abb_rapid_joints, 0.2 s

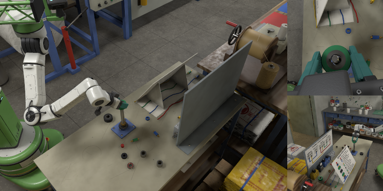R joints 98 48 -77 125 79 -84 -26, 751 -205 230, 48 47 -74, 69 -72 0, 55. Torso joints 499. Base. Camera 792 -1134 1231, 6 70 -72, 100 -8 0
MoveAbsJ [97.9,48.5,-76.5,124.9,79.2,-83.9,-26.4], vmax, fine, tool0;
g_MoveTo 54.6;
Set_torso [498.7];
Set_base [0.0,0.0,0.0];

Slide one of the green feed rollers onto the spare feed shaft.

MoveAbsJ [98.0,48.1,-76.9,124.5,79.0,-83.9,-27.1], vmax, fine, tool0;
g_MoveTo 44.9;
Set_base [-0.1,-0.3,0.0];
